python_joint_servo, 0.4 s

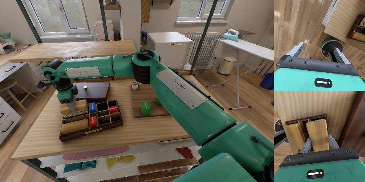R joints 97 -3 -100 63 -79 84 -21, 645 115 102, 0 -1 -100, 100 -8 0, 58. L joints 139 68 -123 103 109 -98 32, 513 439 267, 0 0 -100, 0 -100 0, 110. Torso joints 619. Base. Head -23 39. Camera 135 -30 541, 71 -30 -63, -38 -92 0
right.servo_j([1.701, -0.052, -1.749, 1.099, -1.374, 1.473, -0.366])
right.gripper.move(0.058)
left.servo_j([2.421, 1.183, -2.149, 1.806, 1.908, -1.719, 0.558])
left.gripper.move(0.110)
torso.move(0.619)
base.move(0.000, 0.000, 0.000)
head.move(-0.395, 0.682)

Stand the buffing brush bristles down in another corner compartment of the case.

right.servo_j([1.687, -0.054, -1.757, 1.099, -1.383, 1.461, -0.365])
right.gripper.move(0.050)
